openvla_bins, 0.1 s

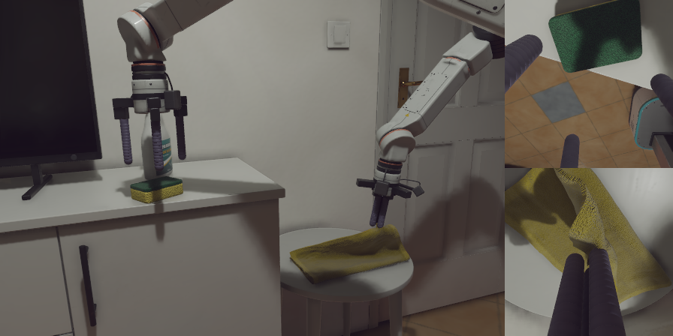R 358 158 1044, -11 96 26, 48 28 -83, 8. L -193 -17 733, 3 98 21, 66 -18 73, 110. Camera 1020, -3 -98 -21

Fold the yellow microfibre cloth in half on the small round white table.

129 131 134 129 128 126 0 128 128 128 128 128 128 242
